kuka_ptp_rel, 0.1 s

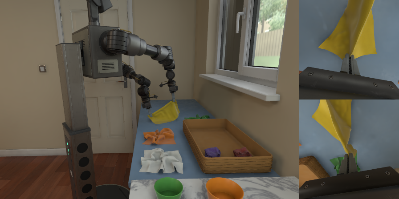R joints 81 -6 -109 43 -72 -2 0, 634 -63 961, 11 -9 -99, 62 79 0, 3. L joints 62 10 -102 87 -56 -36 128, 466 26 844, 21 -15 -96, -50 -87 3, 3. Torso joints 895. Base. Camera -353 -1129 1299, 56 80 -22, 82 -58 -2

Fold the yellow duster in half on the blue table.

R: PTP_REL {A1 0.08, A2 0.00, A3 0.04, A4 0.06, A5 -0.09, A6 0.01, A7 0.04}
R: GRIP(0.2)
L: PTP_REL {A1 0.92, A2 1.91, A3 0.06, A4 4.12, A5 -0.12, A6 -1.43, A7 0.88}
L: GRIP(5.9)
SET_torso({t1 -0.8})
